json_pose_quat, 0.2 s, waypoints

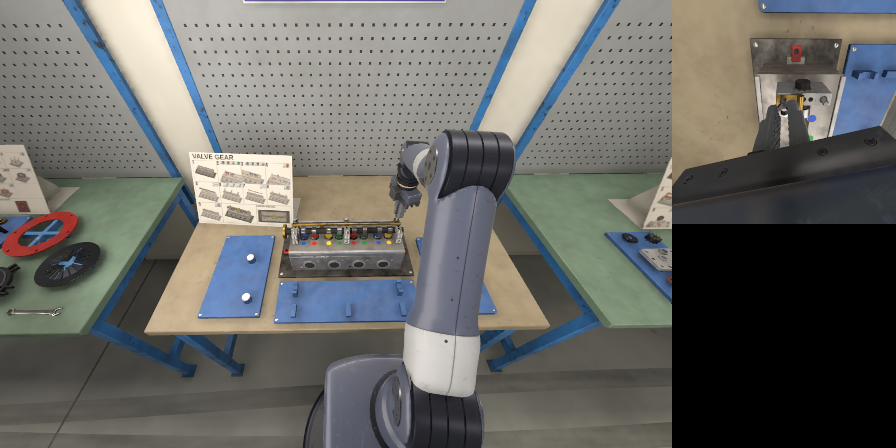R 598 -60 194, -1 0 -100, -95 -31 1, 12. Base. Head 0 48. Camera 21 153 778, 67 0 -74, 0 -100 0
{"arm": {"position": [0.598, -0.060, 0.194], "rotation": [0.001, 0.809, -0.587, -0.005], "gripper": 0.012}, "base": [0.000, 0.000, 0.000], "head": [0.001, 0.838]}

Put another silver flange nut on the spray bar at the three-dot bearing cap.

{"arm": {"position": [0.598, -0.061, 0.189], "rotation": [0.001, 0.812, -0.584, -0.005], "gripper": 0.000}, "head": [0.000, 0.837]}
